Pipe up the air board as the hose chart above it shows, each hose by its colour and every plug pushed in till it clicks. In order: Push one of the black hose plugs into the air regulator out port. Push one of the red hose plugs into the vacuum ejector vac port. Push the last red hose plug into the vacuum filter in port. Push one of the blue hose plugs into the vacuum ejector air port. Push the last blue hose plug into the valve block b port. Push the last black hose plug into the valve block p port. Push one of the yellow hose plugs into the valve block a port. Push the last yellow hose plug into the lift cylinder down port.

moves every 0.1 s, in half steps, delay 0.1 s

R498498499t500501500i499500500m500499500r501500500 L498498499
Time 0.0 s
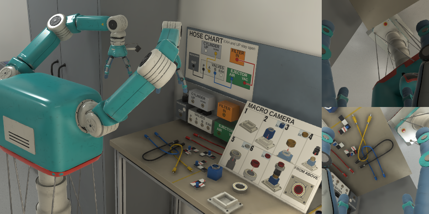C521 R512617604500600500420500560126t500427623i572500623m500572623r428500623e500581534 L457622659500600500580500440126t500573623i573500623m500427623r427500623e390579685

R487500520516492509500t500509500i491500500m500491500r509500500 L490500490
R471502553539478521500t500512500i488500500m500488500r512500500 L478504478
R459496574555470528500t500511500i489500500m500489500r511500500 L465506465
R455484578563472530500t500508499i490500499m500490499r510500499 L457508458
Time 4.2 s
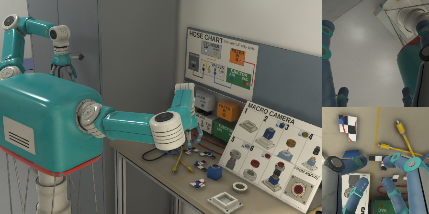C521 R534667586513598512502488599034t500476623i523500623m500523623r477500623e509621509 L392637672500600500580500440126t500573623i573500623m500427623r427500623e330584710

hold
R500498500500500500500
Re503510499
Re506522501
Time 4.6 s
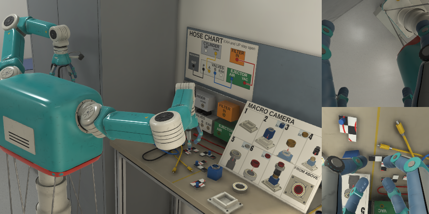C521 R534667586512599512502488599034t500476623i523500623m500523623r477500623e509620509 L392637672500600500580500440126t500573623i573500623m500427623r427500623e330584710

Re508528502
Re508530502
Re509530505
Re511538506
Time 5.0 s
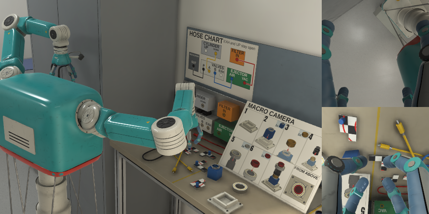C521 R534667586513599512503488599034t500476623i523500623m500523623r477500623e511626509 L392637672500600500580500440126t500573623i573500623m500427623r427500623e330584710

Re511542506
R500498500e510538508
Re512542511
Re512552516
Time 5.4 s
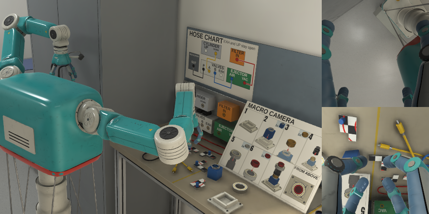C521 R534667586512599512502488599034t500476623i523500623m500523623r477500623e513634511 L392637672500600500580500440126t500573623i573500623m500427623r427500623e330584710

Re511548517
hold
R499498502
hold
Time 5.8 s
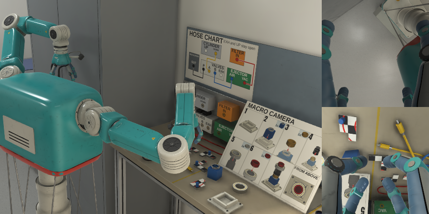C521 R534667586512599512502488599034t500476623i523500623m500523623r477500623e515643514 L392637672500600500580500440126t500573623i573500623m500427623r427500623e330584710

hold
hold
R499494497 L498494499
R499484497e501500503 L498486499e506504510
R498472499e501486503 L499472497e513502518
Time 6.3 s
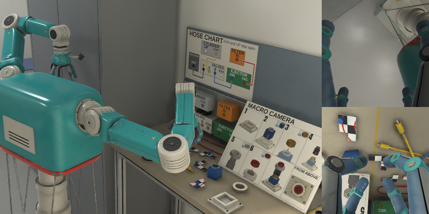C521 R534667586512599512502488599034t500476623i523500623m500523623r477500623e515642514 L392637672500600500580500440126t500573623i573500623m500427623r427500623e330584710

R500460500e500468500 L500460500e516494520
R500450500e500456500 L500450500e515488518
R498450499e500456500 L498450499e515484515
R498456499e500460500 L498456499e511480513
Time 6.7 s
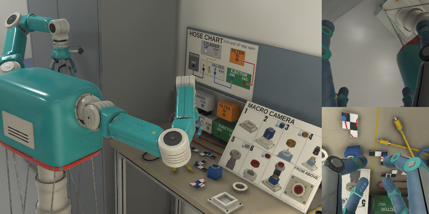C521 R534659586512599512502488599034t500476623i523500623m500523623r477500623e515636514 L392629672500600500580500440126t500573623i573500623m500427623r427500623e333582713

R500456500e500460500 L500456500e510476510
R500454500e500458500 L501456498e510476510
R498458499e498460499 L499460497e509476509
R498462499e499462497 L498460499e507476508
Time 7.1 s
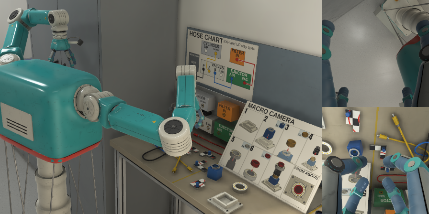C521 R534649586512599512502488599034t500476623i523500623m500523623r477500623e515627514 L392619672500600500580500440126t500573623i573500623m500427623r427500623e336577716

R500462500e498462499 L500460500e507476508
R501460498e498462499 L500460500e510476508
R501458498e498462499 L500460500e510478508
R498460499e500464500 L498460499e510480508
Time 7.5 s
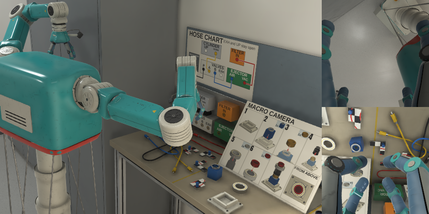C521 R534641586512599512502488599034t500476623i523500623m500523623r477500623e515618514 L392611672500600500580500440126t500573623i573500623m500427623r427500623e338572717

R498464499e500468500 L498464499e510482508
R500466500e498470499 L501466498e513484509
R500472500e498472499 L501472498e514488512
R500484500e496482498 Le512500511
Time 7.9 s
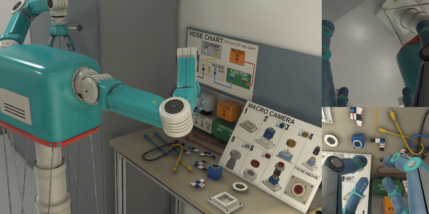C521 R534634586512599512503488599034t500476623i523500623m500523623r477500623e515611514 L392603672500600500580500440126t500573623i573500623m500427623r427500623e340568719

Re497492496 L498496499
hold
hold
L498496499498500499500
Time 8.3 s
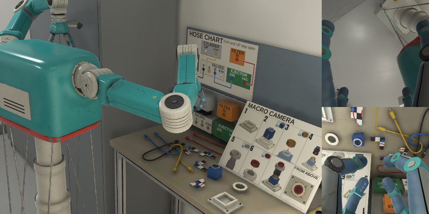C521 R534632586512599512503488599034t500476623i523500623m500523623r477500623e515608514 L392602672500600500580501440126t500573623i573500623m500427623r427500623e342567720

hold
B500500506
B500500520
B500500538
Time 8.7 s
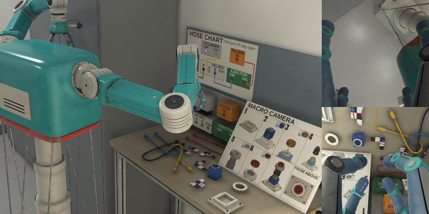C521 R534632586512599512502488599034t500476623i523500623m500523623r477500623e515608514 L392602672500600500580500440126t500573623i573500623m500427623r427500623e341568720

R497498501 B500501553
L497498501 B500502563
R500498504 B500503567
B500504566
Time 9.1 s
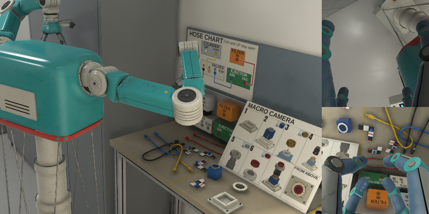C521 R535632605511599513489488599034t500476623i523500623m500523623r477500623e526608531 L382602671500600500588500452126t500573623i573500623m500427623r427500623e326568711

R501496498 B500506558
B500508545
B500509528
R500498496 B500510513
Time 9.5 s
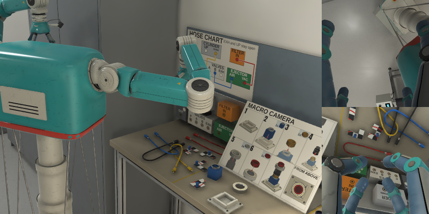C521 R533632628508599515473488596034t500476623i523500623m500523623r477500623e537608554 L372602668500600500594500467126t500573623i573500623m500427623r427500623e309568698

L502496496
R499496493
hold
hold
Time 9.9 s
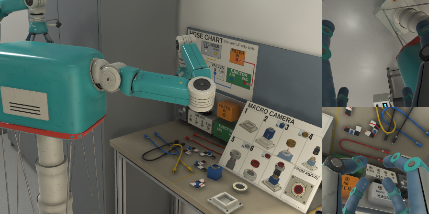C521 R532632630508599515471488595034t500476623i523500623m500523623r477500623e538608556 L370602667500600500595500469126t500573623i573500623m500427623r427500623e307568696

hold
hold
R495516504500502500500e499490497 B500500500
R491540516500506500500e500480491
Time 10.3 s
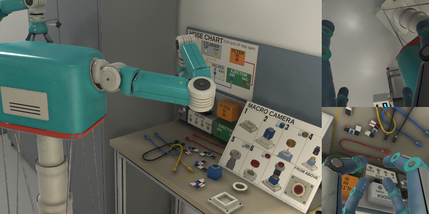C521 R532632631508599515471488595034t500476623i523500623m500523623r477500623e538608557 L370602667500600500595500469126t500573623i573500623m500427623r427500623e307568696

R486566525500510500500e503482504
R483586532502514501500e505496516 Le500500500
R481596538502516501500e507514529
R480598539502516501500e507542536
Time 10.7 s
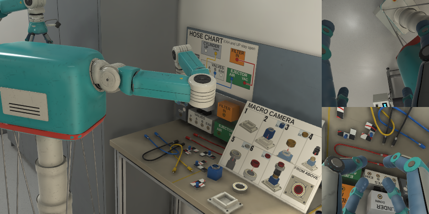C521 R530646635509599514478488597034t500476623i523500623m500523623r477500623e538605558 L370602667500600500595500469126t500573623i573500623m500427623r427500623e307568696

R479600539503516499500e502572547
R479600539503516499500e495586543
R480602539502516501500
R480600539500516500500
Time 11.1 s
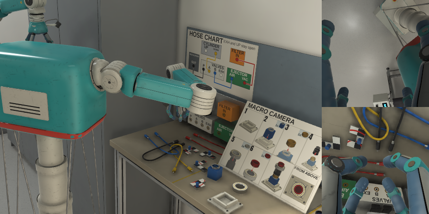C521 R526668644511599513490488599034t500476623i523500623m500523623r477500623e539618567 L370602667500600500595500469126t500573623i573500623m500427623r427500623e307567696

R478594545501516498500
R476582548503514499500
R477562542502512501500
R482542533500508500500
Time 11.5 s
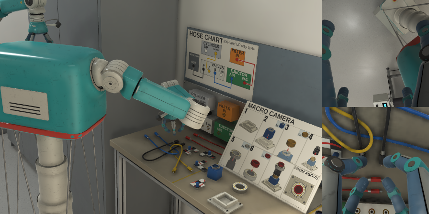C521 R522689654513598512501488599034t500476623i523500623m500523623r477500623e534636577 L370602667500600500595500469126t500573623i573500623m500427623r427500623e307567696

R490520518
hold
hold
hold
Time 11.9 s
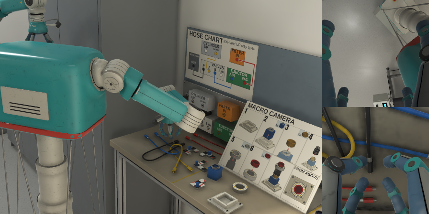C521 R519695658513598511505488599034t500476623i523500623m500523623r477500623e531641582 L370602667500600500595500469126t500573623i573500623m500427623r427500623e307567696

hold
hold
R499498497
hold
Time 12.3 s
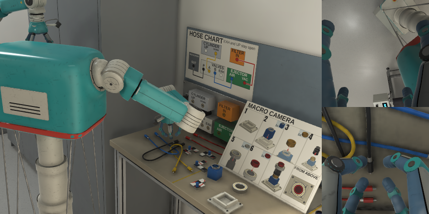C521 R519695658513598511505488599034t500476623i523500623m500523623r477500623e531641582 L370602667500600500595500469126t500573623i573500623m500427623r427500623e307567696

hold
hold
R510512499t500502499i496500499m500496499r504500499
R519524499500498500500t500507497i490500496m500490496r510500496
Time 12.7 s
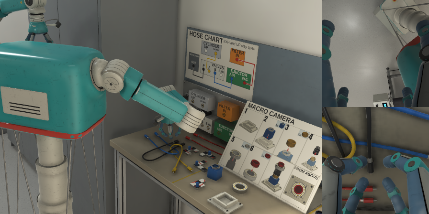C521 R520696658513598512505488599034t500476623i523500623m500523623r477500623e531641582 L370602667500600500595500469126t500573623i573500623m500427623r427500623e307567696

R516530500t500503500i496500499m500496499r504500499
R507526499t500506498i492500497m500492497r508500497
R500524500t500497502i505500502m500505502r495500502
R500522500
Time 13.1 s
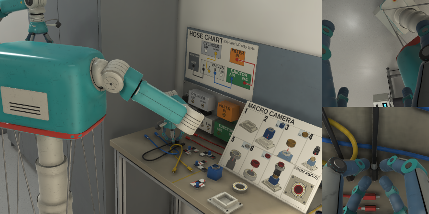C521 R522702658513599511504488599021t500481622i516500621m500516621r484500621e530642581 L370602667500600500595500469126t500573623i573500623m500427623r427500623e307567696

R501518498
R502512496
hold
Rt500503501i497500501m500496500r504500500
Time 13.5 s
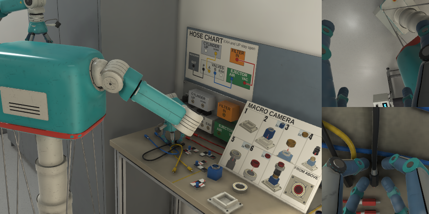C521 R523705658513598512504488599028t500480622i520500622m500522623r478500623e530644581 L370602667500600500595500469126t500573623i573500623m500427623r427500623e307567696

R501510498
Ri497500501
Rt500503501i496500501m500495500r505500500
Rt500503501i496500501r505500500
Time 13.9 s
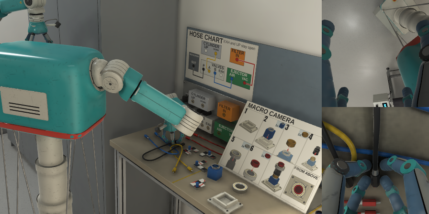C521 R523705658513598511504488599021t500483622i517500622m500518623r482500623e530644581 L370602667500600500595500469126t500573623i573500623m500427623r427500623e307567696

Rt500503501i496500501m500495500
Rt500503501i496500501m500501500r499500500
Rt500499500i499500500m500498499r502500499
Rt500504498i493500497m500491496r510500496
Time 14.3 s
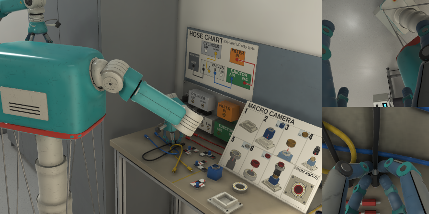C521 R522705658513598512504488599017t500487623i513500623m500517624r483500624e530644581 L370602667500600500595500469126t500573623i573500623m500427623r427500623e307567696

Rt500509495i487500492m500483492r517500492
Rt500512494i482500490m500479489r521500489
hold
Ri484500491m500481490
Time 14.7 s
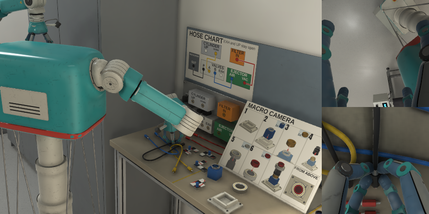C521 R523705658513598512504488599013t500489622i511500622m500515623r485500623e529644581 L370602667500600500595500469126t500573623i573500623m500427623r427500623e307567696

hold
R501500498
R501488498
R501474498
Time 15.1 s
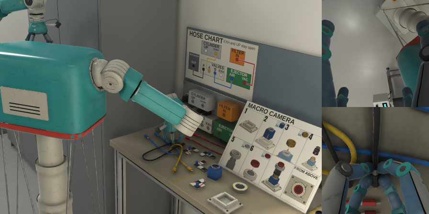C521 R523705658513598512504488599013t500489622i511500622m500515623r485500623e530644581 L370602667500600500595500469126t500573623i573500623m500427623r427500623e307567696

R501458498t500508496i486500493m500484492r516500492
R499454497
R501460498
R500474500
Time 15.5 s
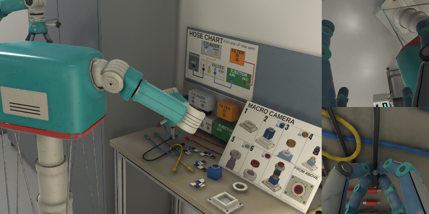C521 R523697658513598512504488599013t500488622i511500622m500515623r485500623e531641581 L370602667500600500595500469126t500573623i573500623m500427623r427500623e307567696

hold
R498494499
hold
hold
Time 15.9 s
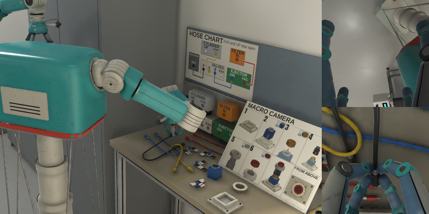C521 R523695658513598512504488599013t500488622i511500622m500515623r485500623e532639581 L370602667500600500595500469126t500573623i573500623m500427623r427500623e307567696

R500482496
R499462493501502498500
R500442488501504498500
R500426484501504498500
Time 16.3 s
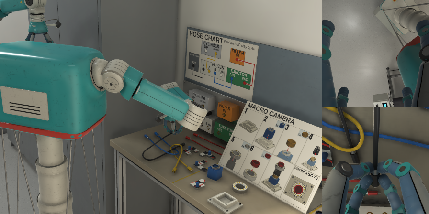C521 R523690657514598512505487599013t500488622i511500622m500515623r485500623e533638581 L370602667500600500595500469126t500573623i573500623m500427623r427500623e307567696

R501416482502504496500
R498414483502504496500
R498414483501504498500
R500414484503504499500
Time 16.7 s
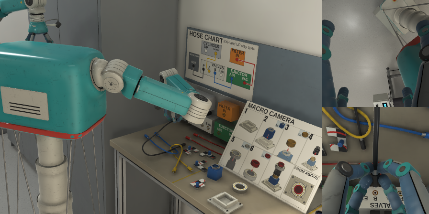C521 R522672654516598513507486599013t500488622i511500622m500515623r485500623e536630579 L370602667500600500595500469126t500573623i573500623m500427623r427500623e307567696

R500414484503504499500
R500414484501504498500e518436492
R502414485e518420492
R502414485502502501500e512412486
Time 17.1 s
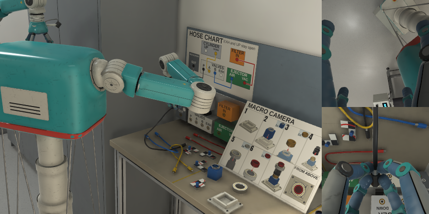C521 R523654650517597514510484598013t500488622i511500622m500515623r485500623e540619577 L370602667500600500595500469126t500573623i573500623m500427623r427500623e307567696

R502414485e507426488
R503414486502500501500e503428486
R502414488e499426486
R504412489502500501500
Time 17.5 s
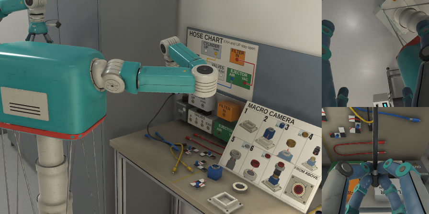C521 R523635648517597516511482598013t500488622i511500622m500515623r485500623e542602575 L370601667500600500595500469126t500573623i573500623m500427623r427500623e307568696

R503416486501500503500e493446487
R502412488e491438484
R502412488502500501500
R502414488504500502500e490460492
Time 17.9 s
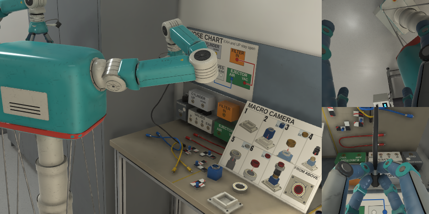C521 R523617645516597517511481598013t500488622i511500623m500515623r485500623e540587572 L370602667500600500595500469126t500573623i573500623m500427623r427500623e307567696

R504416489e491464495
R504422489501500503500e494470503
R503436490e496480507
R501452494e498486504
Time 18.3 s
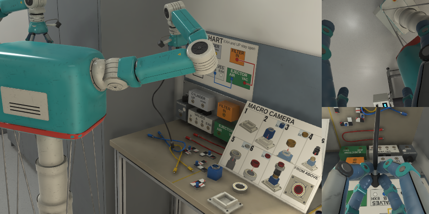C521 R524600643514597519511479597013t500488622i511500623m500515623r485500623e538579571 L370601667500600500595500469126t500573623i573500623m500427623r427500623e307568696

R500474496
R499490497
hold
hold
